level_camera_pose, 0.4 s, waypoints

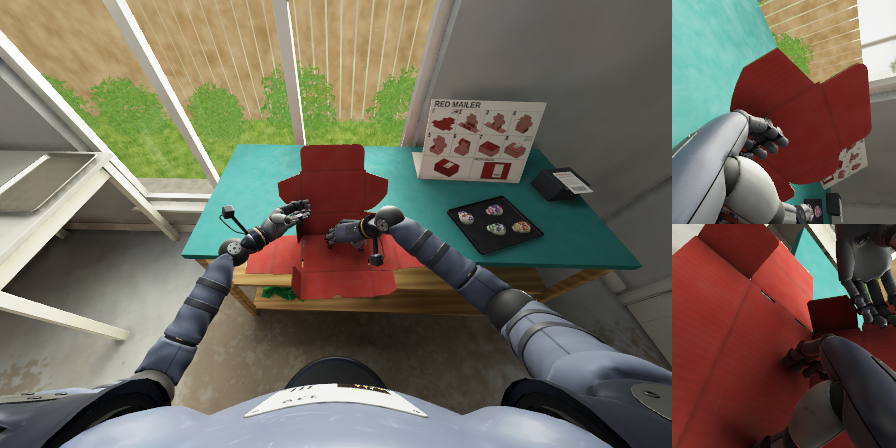R 30 634 390, 1 98 18, -99 -2 16, 86, tips 14 -5 124, 21 96 126, 4 96 125, -12 96 122, -28 97 106. L -89 494 434, 96 -17 22, 13 -42 -90, 67, tips 15 -6 124, 21 -88 126, 4 -88 125, -12 -88 122, -25 -88 109. Base. Head 0 53. Camera 1450, 0 79 61, 100 0 0
R508658347501598518401498516086t500500500i500500500m500500500r500500500l500500500 L478624358596483522513458410067t500500500i500500500m500500500r500500500l500500500 B500500500 E500500

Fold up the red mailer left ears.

R508664347500599517401497517071t508527502i499486502 L478630348596477516514488402068l493494498
